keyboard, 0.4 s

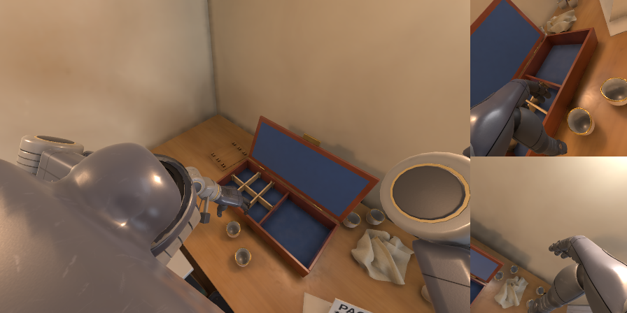R 431 119 232, 0 100 0, 71 0 70, 96, tips 15 -12 123, 21 106 124, 4 106 125, -13 107 122, -28 104 102. L -9 645 309, 2 100 -1, -99 2 -16, 81, tips 15 1 125, 24 -94 126, 6 -94 125, -10 -40 66, -22 -39 60. Base. Head 45 47. Camera 1560, 0 74 68, 100 0 0

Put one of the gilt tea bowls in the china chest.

R> d1 w1 L> d2 f11 s21 e12 j1 x17 thumb 0 -15 1 index 0 7 0 middle 0 7 -1 ring 0 0 -4 little 0 0 -3
